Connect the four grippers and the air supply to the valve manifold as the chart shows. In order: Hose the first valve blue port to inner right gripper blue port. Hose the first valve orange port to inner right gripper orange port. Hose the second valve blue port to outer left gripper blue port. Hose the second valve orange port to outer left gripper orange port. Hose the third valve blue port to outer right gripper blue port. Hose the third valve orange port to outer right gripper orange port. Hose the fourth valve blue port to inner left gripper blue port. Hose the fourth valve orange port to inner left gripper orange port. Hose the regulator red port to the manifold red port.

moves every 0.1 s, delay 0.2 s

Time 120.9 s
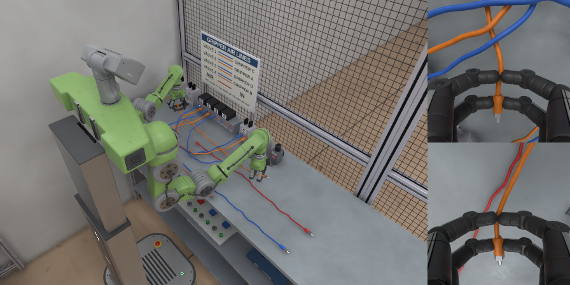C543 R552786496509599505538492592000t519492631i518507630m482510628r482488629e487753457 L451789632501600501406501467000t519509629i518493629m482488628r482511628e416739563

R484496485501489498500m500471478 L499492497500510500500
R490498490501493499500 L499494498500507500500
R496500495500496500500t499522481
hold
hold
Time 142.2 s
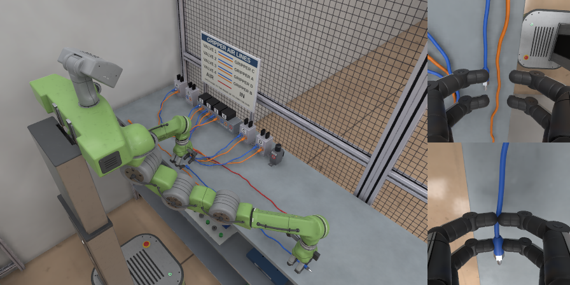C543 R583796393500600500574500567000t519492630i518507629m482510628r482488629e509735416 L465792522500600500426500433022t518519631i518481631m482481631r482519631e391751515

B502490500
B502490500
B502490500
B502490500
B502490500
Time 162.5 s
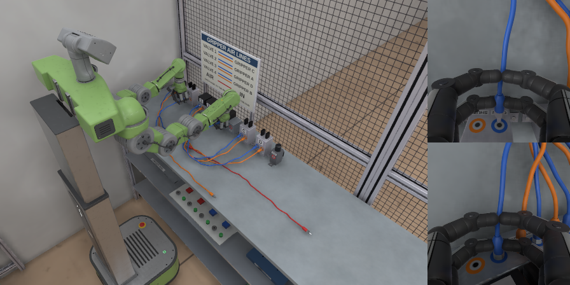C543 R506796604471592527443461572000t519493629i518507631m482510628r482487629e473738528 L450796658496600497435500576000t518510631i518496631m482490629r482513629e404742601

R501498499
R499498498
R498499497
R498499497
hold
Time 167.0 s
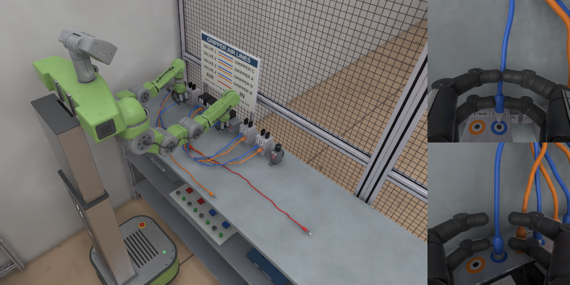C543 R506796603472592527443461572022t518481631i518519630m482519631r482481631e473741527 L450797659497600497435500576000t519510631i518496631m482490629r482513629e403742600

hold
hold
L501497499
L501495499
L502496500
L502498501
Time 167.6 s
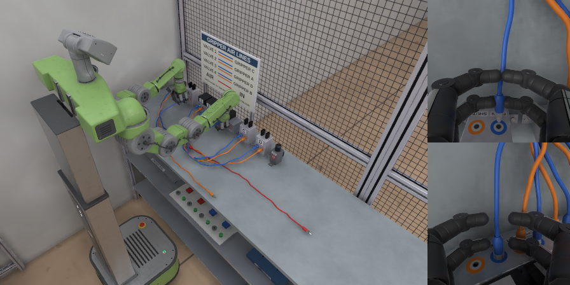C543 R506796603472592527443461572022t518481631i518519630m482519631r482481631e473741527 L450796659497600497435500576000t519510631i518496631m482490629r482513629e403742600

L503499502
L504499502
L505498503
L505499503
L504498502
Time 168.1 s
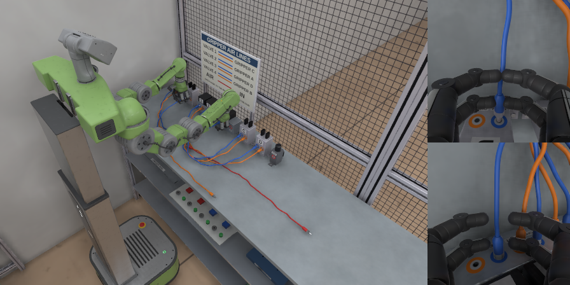C543 R506796603472592527443461572022t518481631i518519630m482519631r482481631e473741527 L452796660497600497435500576000t519510631i518496631m482491629r482513629e405739602

hold
hold
L502497501
L504497502
L506497504
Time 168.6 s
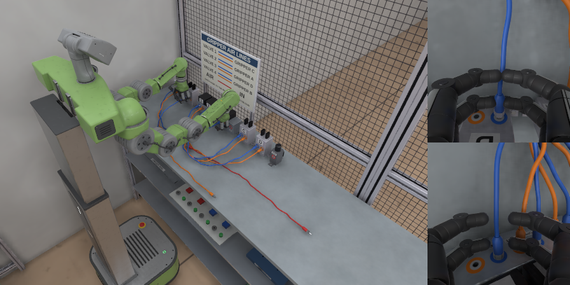C543 R506796603472592527442461572022t518481631i518519630m482519631r482481631e473741528 L453796661497600497435500576000t519510631i518496631m482490629r482513629e406738603

L508496505
L508496505
hold
L503497501
L501497499
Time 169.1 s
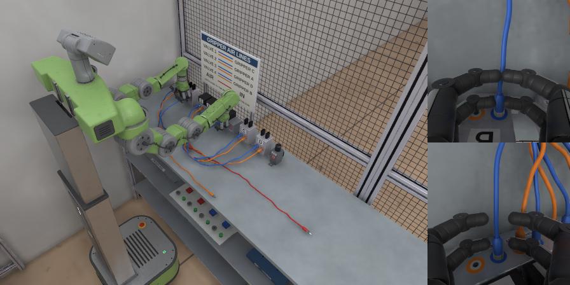C543 R506795603472592527442461572022t518481631i518519630m482519631r482481631e473741528 L454796663496600497435500576000t519510631i518496631m482490629r482513629e408735605

L499498498
L498498497
hold
hold
hold
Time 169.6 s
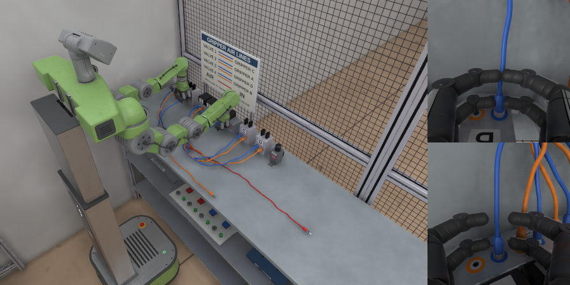C543 R506796603472592527443461572022t518481631i518519630m482519631r482481631e473741528 L454796662497600498435500576000t519510631i518496631m482490629r482513629e407737604

R501488493500504500500 L500498498t499480484i500528473m500527478r500473480
R503478486500508500500 L501498499t499490492i500514487m500515490r500484491
R503477477499512499500e500502494 L501498499t499504498i500493497m500498499r500500499e503503504
R503481471498515498500 Lt500509499i500486499m500491501r500506501
R504486465497517498500 Lt500510501i500485500m500490501r500507502
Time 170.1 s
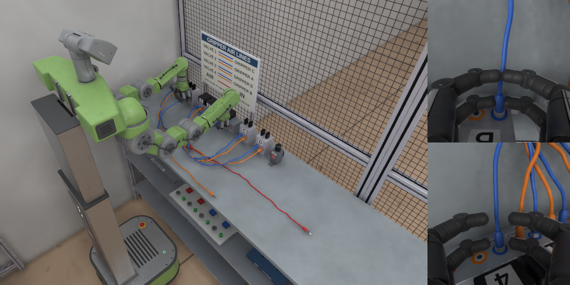C543 R507791601474592529447461575022t518481631i518519630m482519631r482481631e472743525 L454796662497600497435500576000t519510631i518495632m482490629r482513629e407737604

R504491462496518498500 Lt500506501i500490501
R504494461495518498500 Li500497501m500497501r500502501
R503496460494517499500 Lt500499500
R503498460494517499500 Li500501500m500501500
R503500461494518499500 L499497498
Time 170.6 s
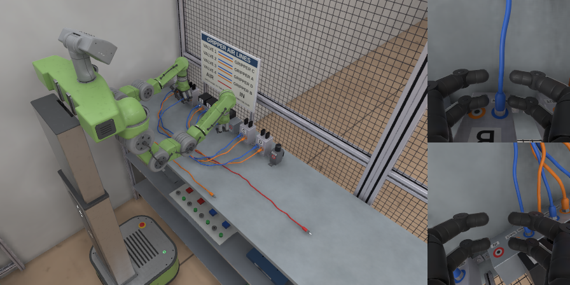C543 R509784583487594531471467590022t518481631i518519630m482519631r482481631e465751513 L455796663497600497435500576024t518520630i518480630m482480631r482520631e407738604

R504503462494518499500 L497488497500497500500
R504504462494518500500e493512485 L494478495500492500500
R504504461494518500500e493509484 L489476493500488500500e499496500
R504505461494518500500 L485481491500485500500
R504505461494517500500 L481487490500483500500
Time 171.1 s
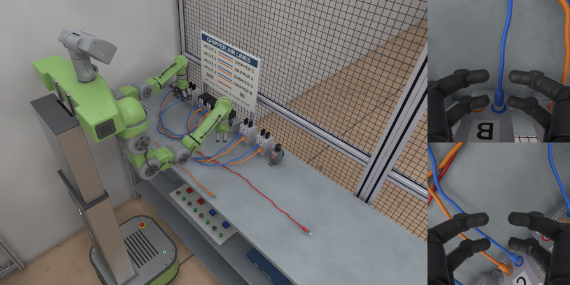C543 R512785563498597524502476597022t518481631i518519630m482519631r482481631e459757502 L454791662497600497431500572022t518519630i518481631m482481631r482520631e406737604

R504506461494517501500 L478491489500482500500
R504505461495518501500 L478495489500482500500
R504505461495518502500 L478498489500482500500
R504505462494518502500 L478500489499481500500
R504505462494518502500 L478501489499481500500
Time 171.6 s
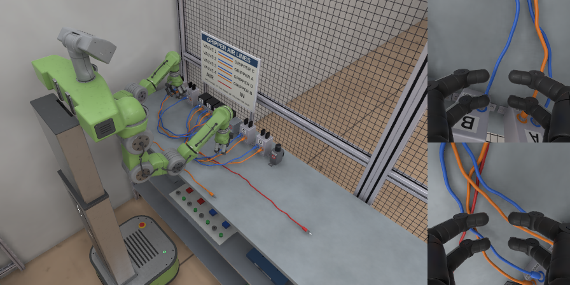C543 R514787542504599515533484593022t518481631i518519630m482519631r482481631e454759493 L444784657499600498412500548022t518519630i518481631m482481631r482520631e399740598

R504505462495518502500 L478503489500482501500
R504505462495517502500 L478503489500482501500
R504504464495516502500 L478504489500482500500
R504504468496515503500 L478504489500482500500
R503503474497513502500 L478505490500482500500
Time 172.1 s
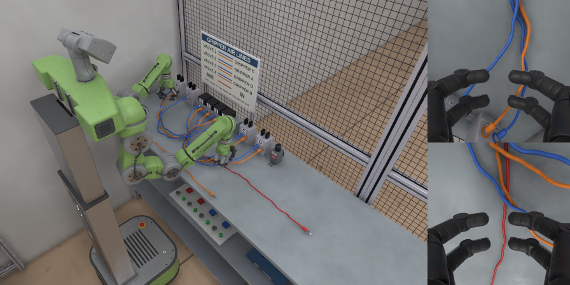C543 R516790522503600505562494578022t518481631i518519630m482519631r482481631e451759486 L433785652500600498401500516022t518519630i518481631m482481631r482520631e391743591

R502502481498509501500 L478505490500482501500
R500501490498505501500 L479505489500482501500
R500500496 L479505489500482500500
R499499499500500500500 L478506490500482500500
L478506490500482500500
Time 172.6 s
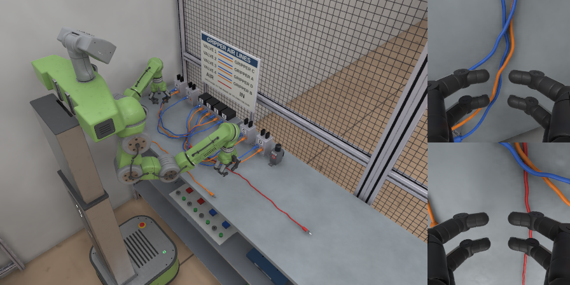C543 R517792510500600500577500564022t518481631i518519630m482519631r482481631e450757483 L421788646500600499402500482022t518519630i518481631m482481631r482520631e382746583

L478505489500482501500
L479505489500482501500
L480505490500483501500
L481504491500485500500
L485503493499488500500e493505492
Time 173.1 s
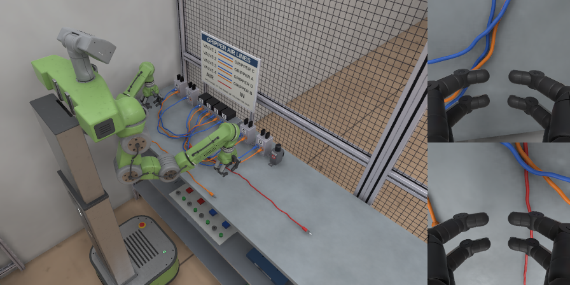C543 R517792509500600500577500564022t518481631i518519630m482519631r482481631e450757483 L410791641500600500413500450022t518519630i518481631m482481631r482520631e375748575

L489502495499491500500e496506496
L494501497500495500500
hold
hold
hold
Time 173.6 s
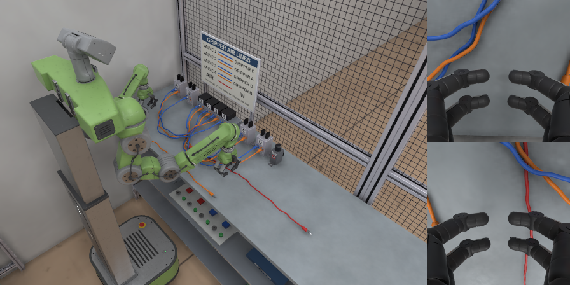C543 R517792509500600500577500564022t518481631i518519630m482519631r482481631e451757483 L403793638501600500425500434022t518519630i518481631m482481631r482520631e371750571

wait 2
R500500500 L499500499
R500500501
hold
L499499500
hold
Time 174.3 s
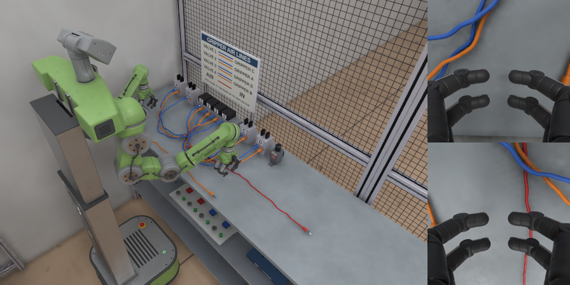C543 R518792510500600500577500564022t518481631i518519630m482519631r482481631e451757483 L403793638501600500425500434022t518519630i518481631m482481631r482520631e371750571

B499500500
R499500499 B491500500
B476499500
L497498497500500500500 B460498501
B451498501
B448498501
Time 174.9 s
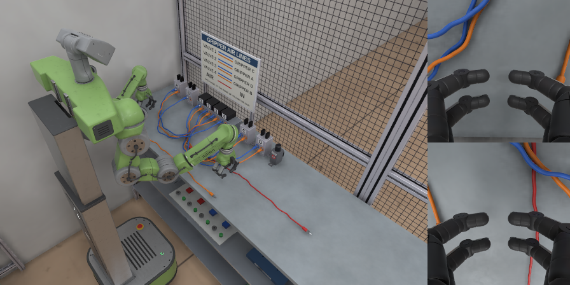C543 R514793507500600499577501564022t518481631i518519630m482519631r482481631e447757480 L399794635500600499425499434022t518519630i518481631m482481631r482520631e368750567

B452498500
B464499500
B481500500
hold
hold
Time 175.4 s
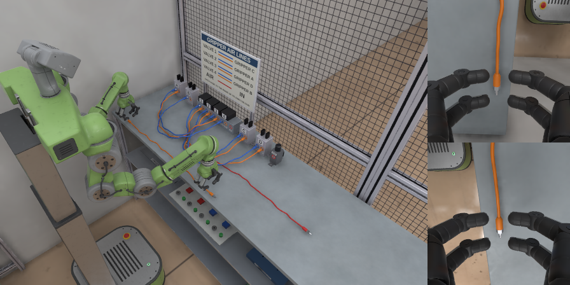C543 R494791488501600501577499564022t518481631i518519630m482519631r482481631e430757463 L379792616501600500425501433022t518519630i518481631m482481631r482520631e350750551

hold
hold
hold
hold
hold
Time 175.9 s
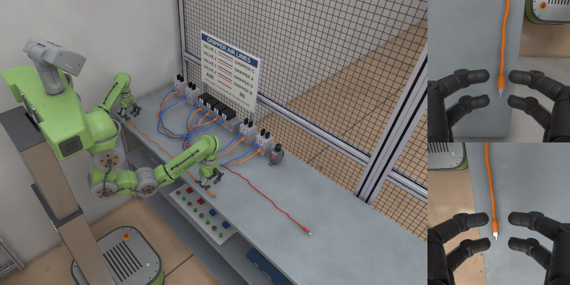C543 R496792490500600500577500564022t518481631i518519630m482519631r482481631e429757463 L381793618500600499425500433022t518519630i518481631m482481631r482520631e349750550

hold
hold
R500502500 L500502500
R499511497500499500500 L499511498500501500500
R499523495500497500500e495510498 L499521498501502500500
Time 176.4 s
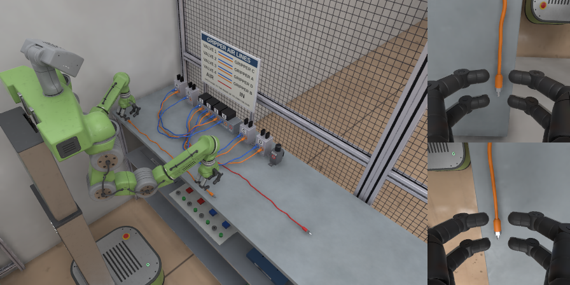C543 R495792490500600500577500564022t518481631i518519630m482519631r482481631e429757463 L380793618500600499425500433022t518519630i518481631m482481631r482520631e349750550

R500529497e495512497 L500526498e500510498
R500529499 L500527499
R500522499 L500521500
R499514500 L500513500
R499507500 L500506499
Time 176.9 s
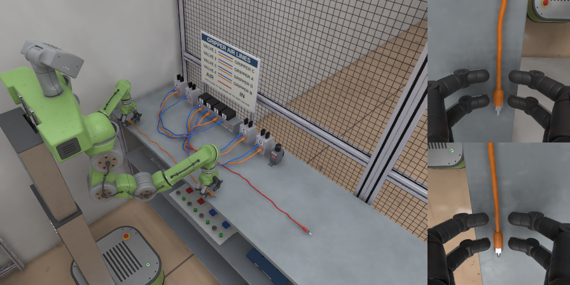C543 R495805489499600500575501566022t518481631i518519630m482519631r482481631e427763462 L380805617500600500424500435022t518519630i518481631m482481631r482520631e348755549

hold
hold
hold
Rt500504500i500495500m500495500r500504500 Lt500496500i500505500m500505500r500495500
hold
Rr500504500
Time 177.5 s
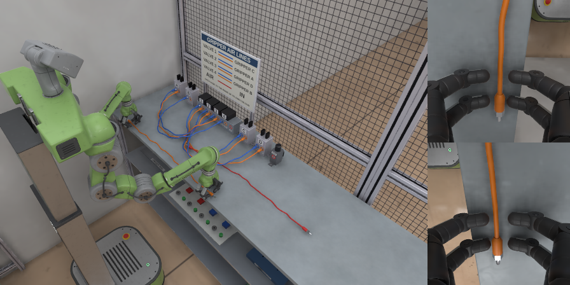C543 R496807489500600500575500566021t518482630i518519630m482519630r482482630e427765462 L381807618500600501424501435021t518518630i518482630m482481630r482519630e348756548

Rt500503501i500496501m500496501r500504501 Lt500497501i500504501m500504501r500496501
Ri500496501m500496501r500504501 Li500504501m500504501r500496501
Rt500503501i500496501m500499501r500499501 Lt500497501i500504501m500500501r500501501
Rt500503500i500495500m500501500 Lt500497500i500505500m500499500
Rt500504500i500495500 Lt500496500i500505500
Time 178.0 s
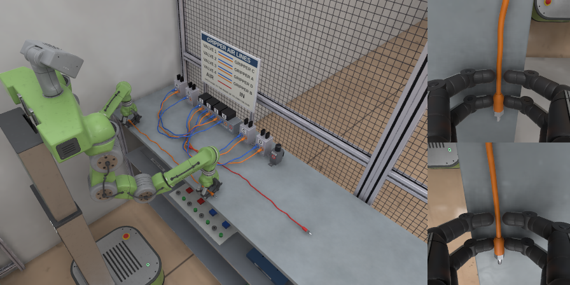C543 R496807489500600500575500566008t518488631i518512631m482513631r482486631e427765462 L381807618500600501424501435008t518512631i518489631m482487631r482513631e348756549

Rt500504500i500495500 Lt500496500i500505500r500501500
Rt500504500i500495500 Lt500496500i500505500
Rt500499500i500499500m500499500r500501500 Lt500497498i500506497m500506497r500494497
Rt500508495i500486492m500486493r500514493 Lt500489492i500519487m500519489r500481489
Rt500516488i500476481m500475483r500525483 Lt500482485i500528476m500528479r500472479
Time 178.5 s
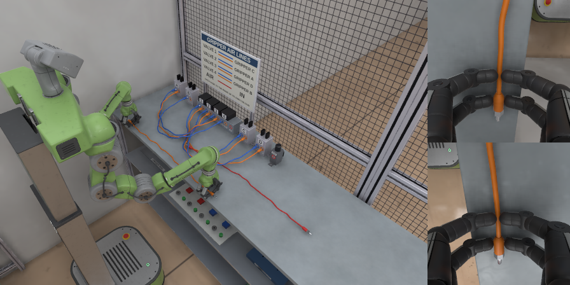C543 R496807489500600500575500566002t518491631i518509631m482514631r482485631e427765462 L381807618501600501424501435003t518510631i518491631m482486631r482515631e348756549

Rt500521483i500469472m500470475r500530475 Lt500480484i500530473m500530476r500470476
R498495499499498501500i500470473m500471476 L499496498499502501500i500530474r500471477e501504502
R499483500498495501500i500470475m500472478r500530477 L500484499499505502500t500480485i500529475r500472479
R500471502497491502500 L502470500499509503500
R501464503496488503500 L503463501498512504500i500529475
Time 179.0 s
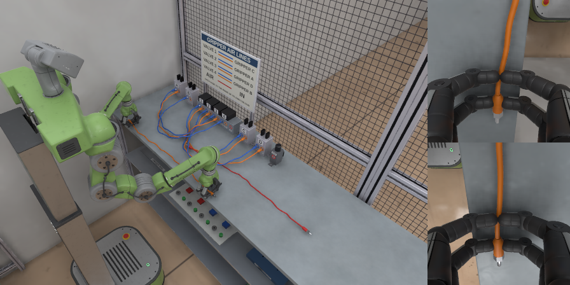C543 R495806489499600499574501568000t518492629i518507629m482510628r482488629e427765462 L381806617500600499423499436000t519508629i518493629m482488629r482511628e348757549

R503466505495485503500 L506463503498515505500
R505473509494484503500 L510470505498516506500
R507481512493484502500 L514477507499516507500
R509486513493483501500e511472513 L516482508499517508500e510492509
R509490514493483500500 L517485509500517508500
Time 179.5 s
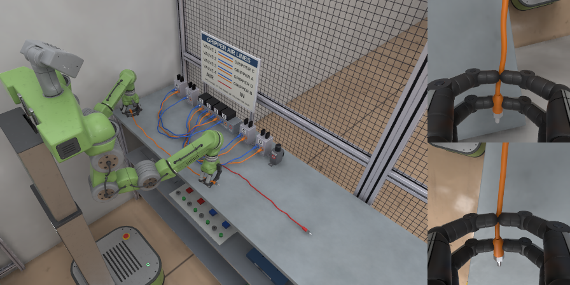C543 R497790492496599490554511583000t518492629i518507629m482510628r482488629e432750466 L384789619490600498410490458000t519508629i518493629m482488629r482511628e353747554

R509492514493484499500 L517486509501516507500
R508495513493484499500 L516489508502516507500
R508493512494485499500 L515489508502515506500t500480484
R506494510495487499500 L513490506502513505500
R505496508496490498500 L509492505502510504500
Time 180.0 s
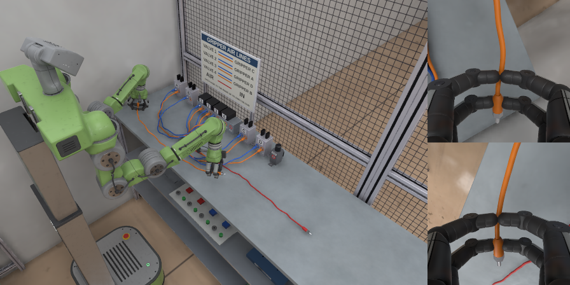C543 R503785499501597475527523593000t518492629i518507629m482510628r482488629e437740473 L393782624477597505404477486000t519508630i518493629m482488629r482511628e363742561

R503497505498494499500 L506495502502506502500i500529475
R501498501499497499500
L499499499500501500500
hold
hold
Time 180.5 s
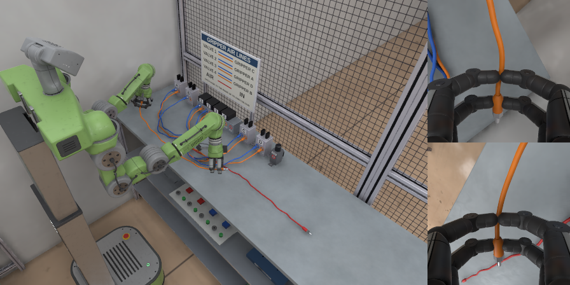C543 R505784502506595471515528595000t518492629i518507629m482510628r482488629e439738477 L397779627473596510404473498000t519508629i518494629m482488629r482511628e367741563

R499500500
hold
hold
B502500500
L499499499 B504501500
B506501500
